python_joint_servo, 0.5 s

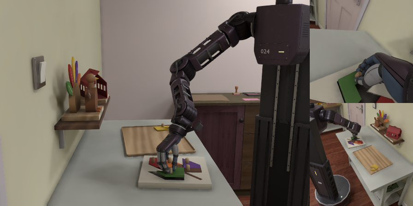R joints 46 35 -82 77 18 -46 92, 548 -153 55, 5 20 -98, 95 -32 -2, 10, tips 12 28 105, 20 51 105, 5 50 105, -8 34 54, -18 33 49. Torso joints 826. Base. Camera 1326 472 489, -73 -65 -21, -67 75 0
arm.servo_j([0.801, 0.612, -1.430, 1.335, 0.313, -0.809, 1.612])
arm.gripper.move(0.010)
arm.move_thumb(0.012, 0.028, 0.105)
arm.move_index(0.020, 0.051, 0.105)
arm.move_middle(0.005, 0.050, 0.105)
arm.move_ring(-0.008, 0.034, 0.054)
arm.move_little(-0.018, 0.033, 0.049)
torso.move(0.826)
base.move(0.000, 0.000, 0.000)

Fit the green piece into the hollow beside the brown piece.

arm.servo_j([0.792, 0.597, -1.431, 1.300, 0.309, -0.783, 1.605])
arm.gripper.move(0.006)
arm.move_thumb(0.012, 0.032, 0.105)
arm.move_index(0.020, 0.049, 0.105)
arm.move_middle(0.005, 0.049, 0.105)
arm.move_little(-0.017, 0.033, 0.049)
